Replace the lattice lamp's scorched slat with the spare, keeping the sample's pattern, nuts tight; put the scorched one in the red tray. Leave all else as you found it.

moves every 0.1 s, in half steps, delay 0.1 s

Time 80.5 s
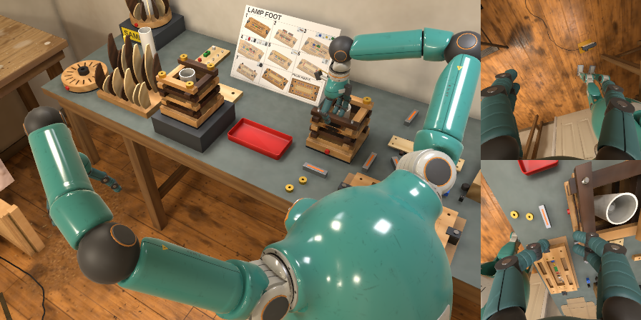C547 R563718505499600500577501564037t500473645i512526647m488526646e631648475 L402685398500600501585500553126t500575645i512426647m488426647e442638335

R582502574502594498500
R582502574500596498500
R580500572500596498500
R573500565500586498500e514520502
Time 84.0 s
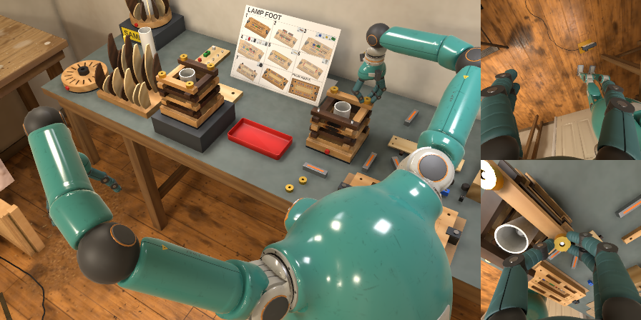C547 R595727534500600500594500535017t500483645i512516647m488517646e640659475 L402685398500600501585500553126t500575645i512426647m488426647e442638335

R502498500500382500500
R500500500498382500500
R502500500498384500500e500502500
R502498502500384502500
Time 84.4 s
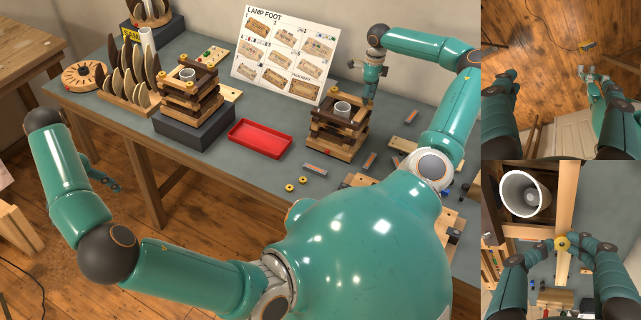C547 R595727533500600500533500594017t500482645i512516647m488517646e641661475 L402685398500600501585500553126t500575645i512426647m488426647e442638335

R500498502500382502500
R500500502500384500500
R500500502500382500500e498498500
R500498502500384500500
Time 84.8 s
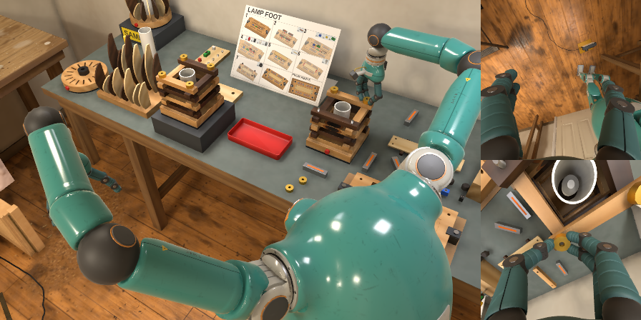C547 R595727533500600500450500587017t500482646i512516647m488516646e642662475 L402685398500600501585500553126t500575645i512426647m488426647e442638335

R500498504498384500500
R500500504498384500500
R498500504500384502500
R498498504500384502500e498500500
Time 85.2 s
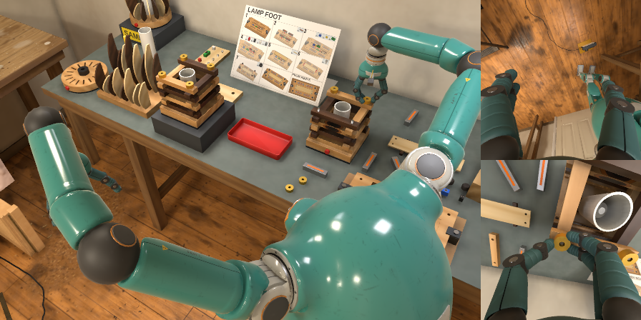C547 R596727534500600500402500518017t500482646i512516647m488516646e642662476 L402685398500600501585500553126t500575645i512426647m488426647e442638335

R498498502500382500500
R498500502500382500500
R498500502500382500500
R496498502500384500500e496500502
